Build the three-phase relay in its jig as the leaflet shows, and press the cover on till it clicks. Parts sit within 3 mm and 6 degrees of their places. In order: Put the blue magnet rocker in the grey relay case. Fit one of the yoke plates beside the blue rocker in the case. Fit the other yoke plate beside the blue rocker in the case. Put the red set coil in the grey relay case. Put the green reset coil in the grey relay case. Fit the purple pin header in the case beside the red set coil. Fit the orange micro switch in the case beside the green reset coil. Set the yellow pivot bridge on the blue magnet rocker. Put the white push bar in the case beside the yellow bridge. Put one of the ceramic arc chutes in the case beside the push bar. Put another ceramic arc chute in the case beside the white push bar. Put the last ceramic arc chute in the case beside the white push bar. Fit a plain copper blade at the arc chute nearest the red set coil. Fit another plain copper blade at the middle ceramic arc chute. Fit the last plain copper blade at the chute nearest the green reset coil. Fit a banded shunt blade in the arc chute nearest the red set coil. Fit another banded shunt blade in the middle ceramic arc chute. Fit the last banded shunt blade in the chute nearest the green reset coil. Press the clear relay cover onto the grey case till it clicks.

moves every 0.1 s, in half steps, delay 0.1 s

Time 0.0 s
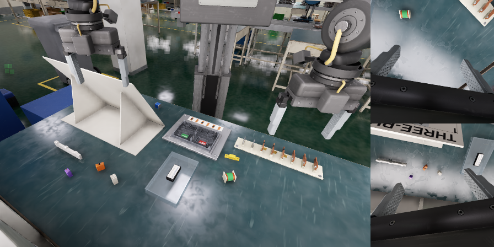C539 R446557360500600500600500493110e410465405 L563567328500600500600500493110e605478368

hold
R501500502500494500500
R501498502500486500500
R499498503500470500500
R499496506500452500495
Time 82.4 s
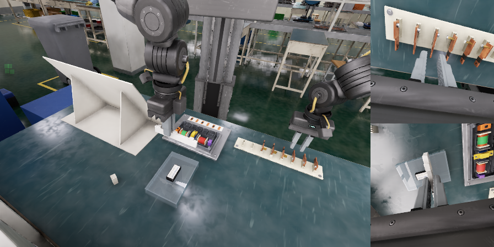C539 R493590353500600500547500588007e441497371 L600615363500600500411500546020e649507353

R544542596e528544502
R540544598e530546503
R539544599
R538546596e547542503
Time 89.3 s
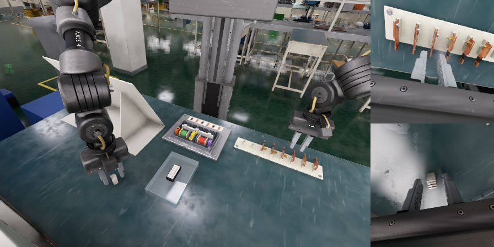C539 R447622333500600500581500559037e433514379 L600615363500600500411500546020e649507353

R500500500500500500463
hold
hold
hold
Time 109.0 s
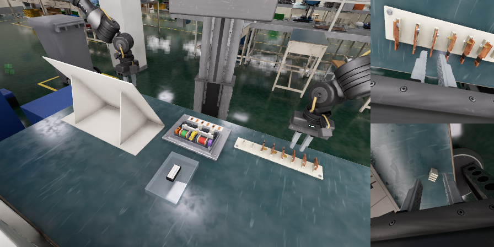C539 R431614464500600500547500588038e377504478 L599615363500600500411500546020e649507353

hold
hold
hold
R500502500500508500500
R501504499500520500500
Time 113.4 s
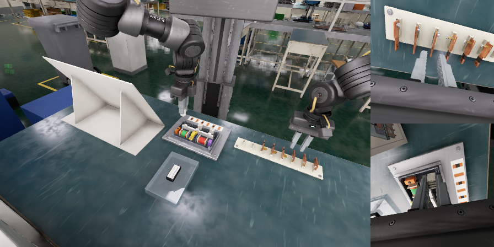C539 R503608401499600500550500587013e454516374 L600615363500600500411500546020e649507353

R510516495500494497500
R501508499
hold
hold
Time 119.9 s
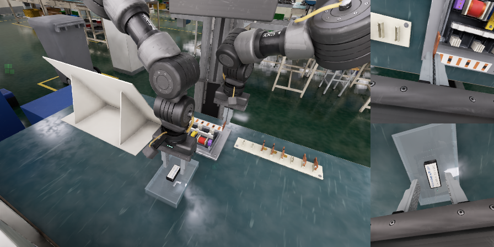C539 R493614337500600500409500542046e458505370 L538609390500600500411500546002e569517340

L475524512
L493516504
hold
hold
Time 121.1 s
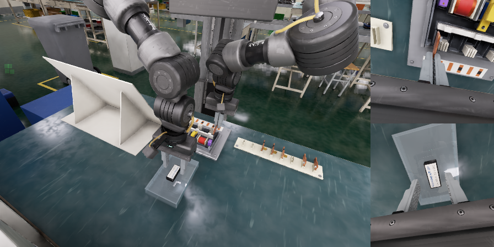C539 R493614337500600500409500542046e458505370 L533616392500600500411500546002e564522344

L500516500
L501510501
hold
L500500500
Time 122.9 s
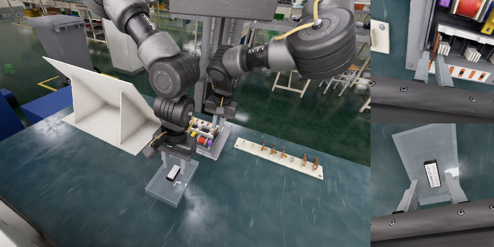C539 R493614337500600500409500542046e458505370 L533618392500600500411500546013e565525345

L546452480
L581472463500500500503e578468464
L605490456
L609498454
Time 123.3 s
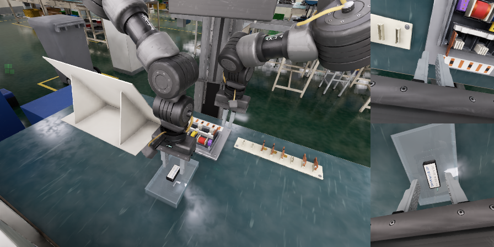C539 R493614338500600500409500542046e458505370 L544610387500600500411500546016e572518340

L609500454
L608500456
L606500457e669488516
L608500456e671484531
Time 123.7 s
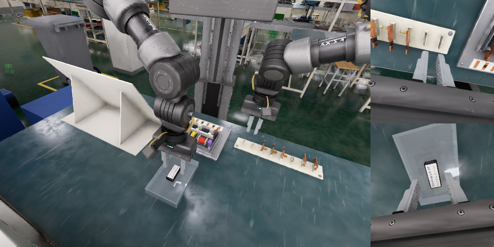C539 R493614337500600500409500542046e458505370 L568610376500600500411500546016e609514337

L608500456500500500503
L607500453
L603500454
L603502454
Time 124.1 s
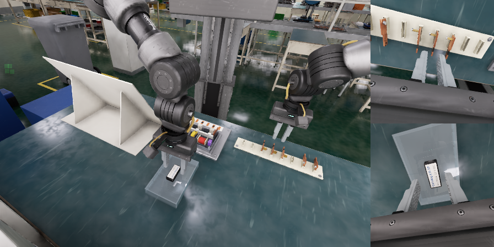C539 R493614337500600500409500542046e458505370 L590610367500600500411500546019e639508346

L596508459
L587516463e574474550
L561522475e542486531
L532522486
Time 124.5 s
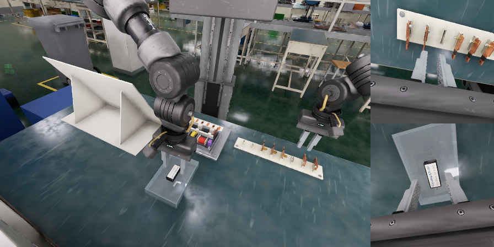C539 R493613338500600500409500542046e458505370 L605612361500600500411500546019e653503355

L510516495
L501506499
hold
hold
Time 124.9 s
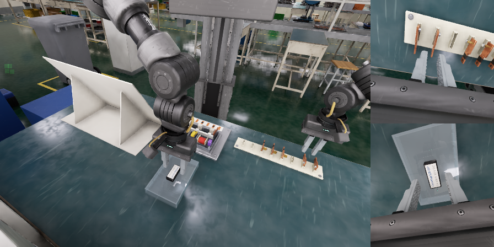C539 R493614337500600500409500542046e458505370 L608615359500600500411500546019e655503357

hold
hold
hold
L496500502
hold
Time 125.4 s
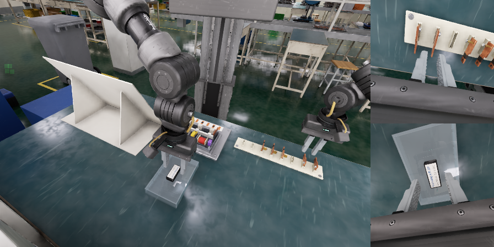C539 R493614337500600500409500542046e458505370 L608615359500600500411500546019e655503357

hold
hold
L500508500
L500518500
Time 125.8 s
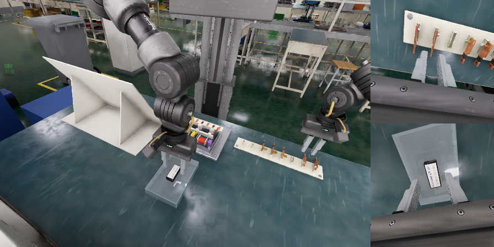C539 R493614337500600500409500542046e458505370 L608615360500600500411500546019e654504357

L500528500
L499532499
L499530501
L500522500
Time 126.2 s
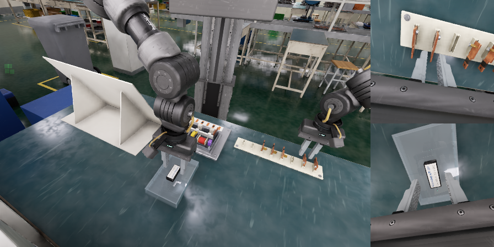C539 R493614337500600500409500542046e458505370 L608621360500600500411500546019e653506357

L500512500
hold
hold
L499498501500500500481
hold
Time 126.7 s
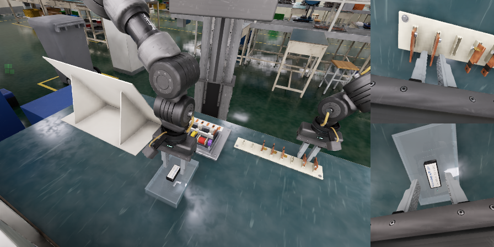C539 R493614337500600500409500542046e458505370 L608623359500600500411500546019e652508357

L500500500
hold
hold
hold
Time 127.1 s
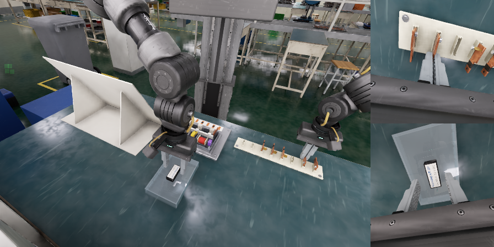C539 R493614337500600500409500542046e458505370 L608623359500600500411500546002e652508357

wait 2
L499488501
L499474501
L497450500
L492434503
L462434517
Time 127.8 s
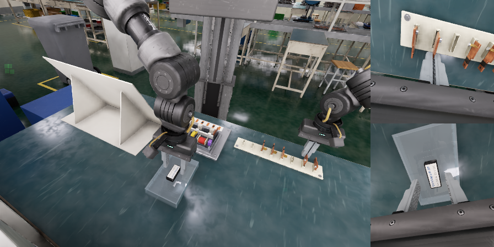C539 R493614337500600500409500542046e458505370 L607618360500600500411500546002e654506357

L427448533e448494454
L401470544e406518434
L391488546e380532429
L388498549e361542435
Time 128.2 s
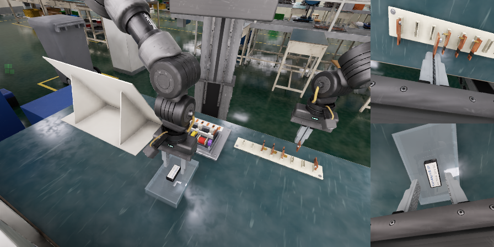C539 R493613338499600500409500542046e458505370 L596607365500600500411500546002e646503350

L390500550e348542445
L391500552e340540457
L388500552e331534470
L390500550500500500500
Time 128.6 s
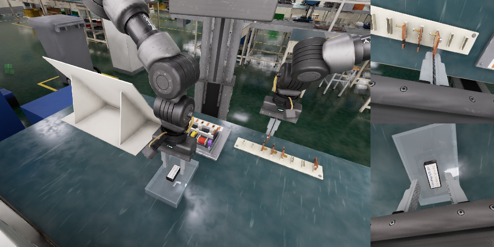C539 R493614337500600500409500542046e458505370 L574607375500600500411500547002e617512338

R499500501 L388500549
L388500549
L388500549
L391500552e350498529
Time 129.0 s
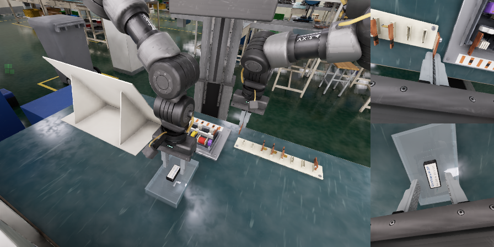C539 R493614338500600500409500542046e458505370 L552607384500600500412500547002e585517337

L391502552e351486536
L398508544e378492542
L408516540
L439522527
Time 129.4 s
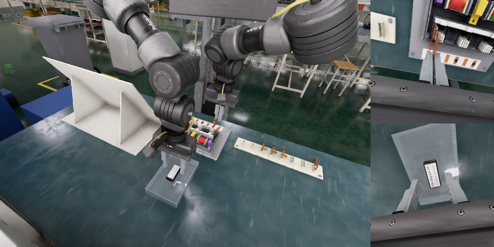C539 R493614338500600500409500542046e458505370 L530608394500600500411500547002e557516344

L469524515
L490516505
hold
hold
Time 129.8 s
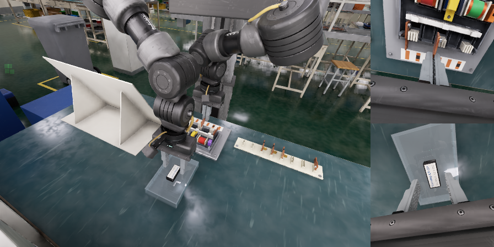C539 R493614338500600500409500542046e458505370 L522612398500600500411500547002e550520350

L501500501
hold
L500504500
L501512499
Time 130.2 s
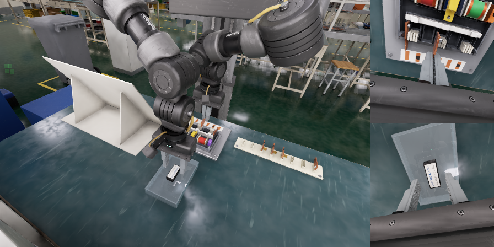C539 R493614338500600500409500542046e458505370 L522612398500600500411500547002e550520349

L501522499
L501526499
L499524499
L500520500
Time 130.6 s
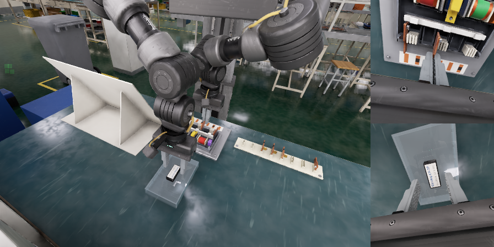C539 R493614338500600500409500542046e458505370 L522616398500600500411500546002e551522350

L500514500
hold
hold
hold
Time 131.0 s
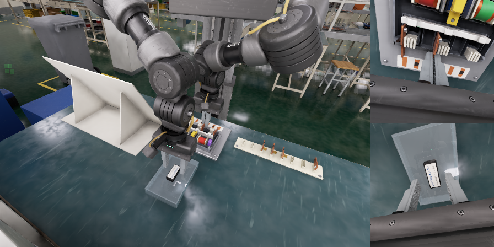C539 R493614338500600500409500542046e458505370 L522619398500600500411500546002e552524351

hold
L500502500
L500504500
L500508500
L500512500500500500511
L500510500
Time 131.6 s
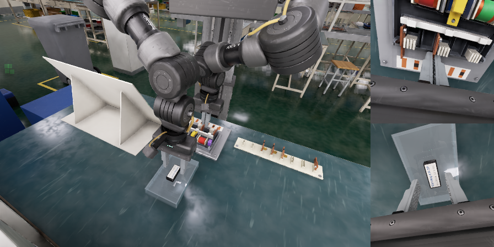C539 R493614338500600500409500542046e458505370 L522620397500600500411500546002e552525351

hold
hold
L500498500
L499488501
L500476500
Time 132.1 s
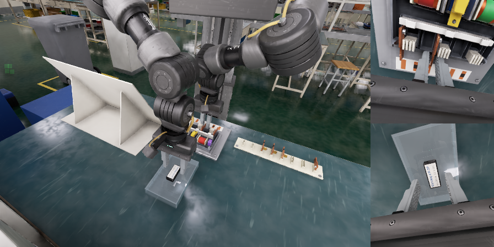C539 R493614338500600500409500542046e458505370 L522621397500600500411500547013e553526351

L503456500
L513446495
L543452480
L578472464500500500503e562472457
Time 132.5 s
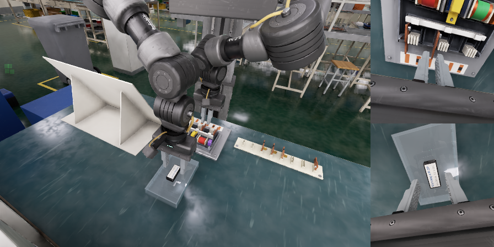C539 R493614338500600500409500542046e458505370 L522614397500600500411500547013e552521349

L603490454
L607498453500500500500
L607500453
L605500453
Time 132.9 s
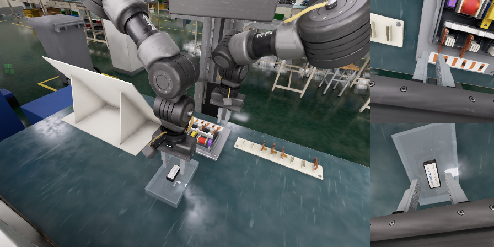C539 R493614337500600500409500542046e458505370 L543610388500600500411500547016e575517339

L602500456e648492483
L606500454e664494498
L606500454e664488509
L607500453
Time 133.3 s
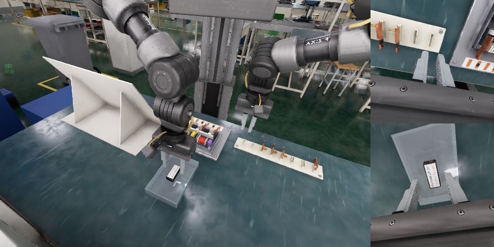C539 R493614338500600500409500542046e458505370 L561610380500600500412500547016e597515337

L605500453
L603498454500500500503
L603500454
L602500453e621456553
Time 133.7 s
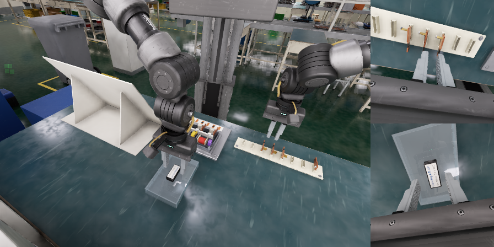C539 R493614337500600500409500542046e458505370 L582610370500600500411500546016e629510342

L605502453e617464566
L605502453e606470572
L598508457e586478567
L584514463
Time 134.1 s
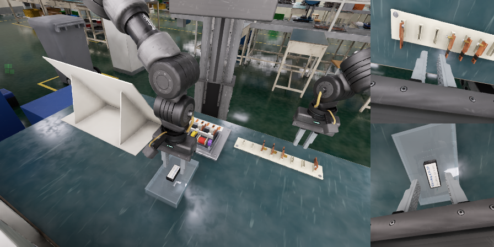C539 R493614338500600500409500542046e458505370 L603610361500600500411500546019e652503354

L556522476
L529524486
L510516495
hold
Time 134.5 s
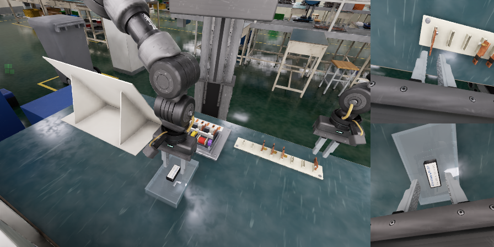C539 R493614338500600500409500542046e458505370 L615614356500600500412500547019e660501362

L500500500
hold
hold
L499508501
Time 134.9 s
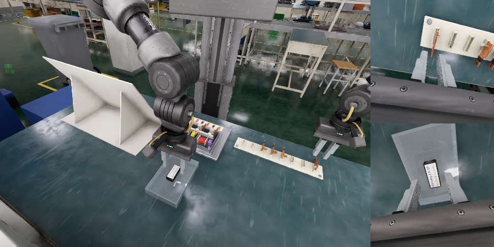C539 R493614338500600500409500542046e458505370 L616615355500600500412500547019e660501362

L497518503
L497530503
L500534503
L501530501
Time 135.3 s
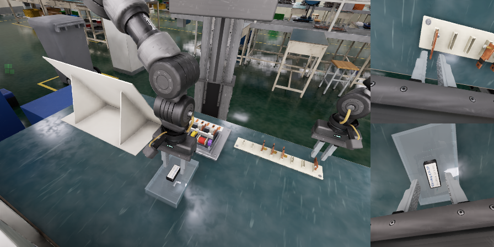C539 R493614338500600500409500542046e458505370 L615619356500600500412500547019e658505361

L500520500
L499510499
hold
hold
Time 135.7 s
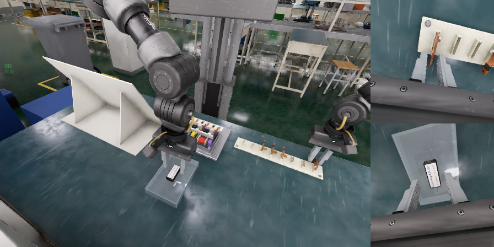C539 R493614338500600500409500542046e458505370 L615623356500600500412500547019e657506361

L501500501500500500481
hold
hold
hold
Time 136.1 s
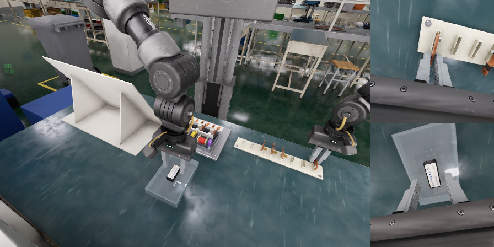C539 R493614338500600500409500542046e458505370 L616623356500600500412500547003e657506361

hold
hold
L497488500
L497474500
L497450500
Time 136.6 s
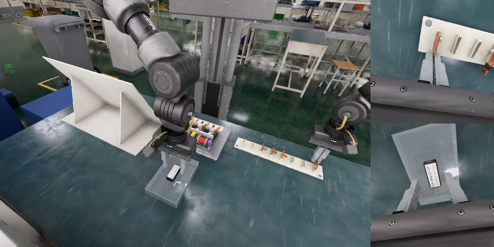C539 R493614338500600500409500542046e458505370 L616622356500600500411500546002e658506361

L493434504
L465434517
L430448531e466492463
L402470543e432514438
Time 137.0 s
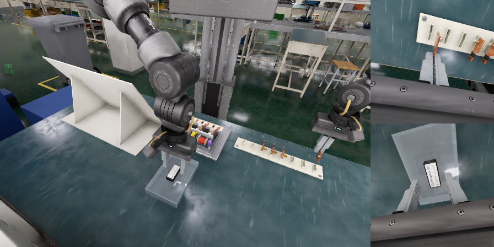C539 R493613338499600500409500542046e458505370 L611610358500600499411500546002e660501362

L395488547
L391498549
L391500549
L393500550
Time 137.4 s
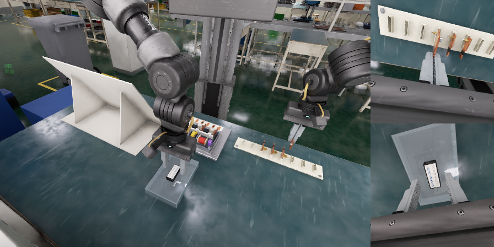C539 R493614337500600500409500542046e458505370 L590607367500600500412500547002e644506349

L391500552e347538447
L391500552
L393498550
L393500550
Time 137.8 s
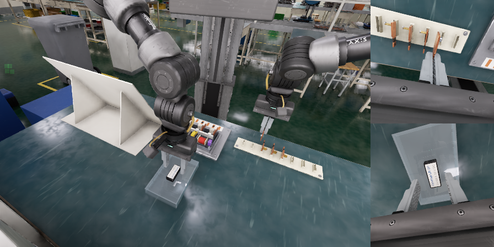C539 R493614338500600500409500542046e458505370 L569607377500600500412500547002e615514339

L393500550
L393500550e333506508
L394498549e335490518
L391498549e350490529
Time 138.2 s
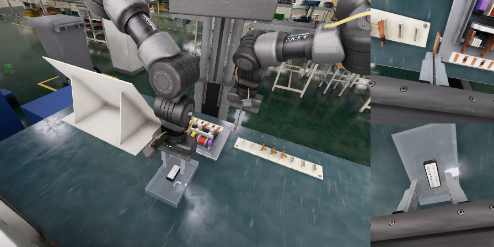C539 R493614338499600500409500542046e458505370 L548608387500600500412500547002e583519338

L393500550e361488540
L393500550e370482545
L394502549e383486552
L400508546
